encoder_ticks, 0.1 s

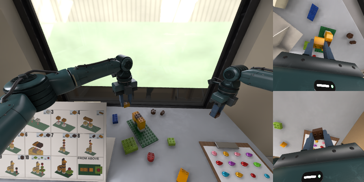R joints 103 51 -110 74 100 -83 -8, 545 -367 880, 1 -1 -100, 49 -87 1, 30. L joints 94 14 -90 61 93 -93 79, 572 78 906, 0 0 -100, 52 -86 0, 30. Torso joints 304. Base. Camera 119 4 1255, 85 4 -52, 4 -100 0
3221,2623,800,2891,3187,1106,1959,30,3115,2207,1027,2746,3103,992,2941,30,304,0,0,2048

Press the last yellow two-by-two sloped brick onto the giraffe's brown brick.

3221,2623,800,2891,3187,1105,1960,0,3115,2209,1027,2747,3103,993,2941,0,304,0,-23,2047
